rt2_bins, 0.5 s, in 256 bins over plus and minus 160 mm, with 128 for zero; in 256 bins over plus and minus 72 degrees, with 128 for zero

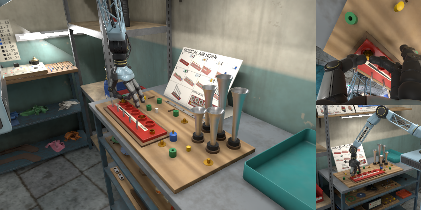R 632 422 65, -4 2 -100, 59 -80 -4, 5, tips 0 -16 158, 30 96 176, 0 11 160, -30 95 176. Base. Camera 210 -593 523, 48 77 -42, 84 -54 -4

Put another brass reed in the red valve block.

0 128 128 117 128 128 128 255 128 128 128 128 128 128 128 128 128 128 128 128 128 128 128
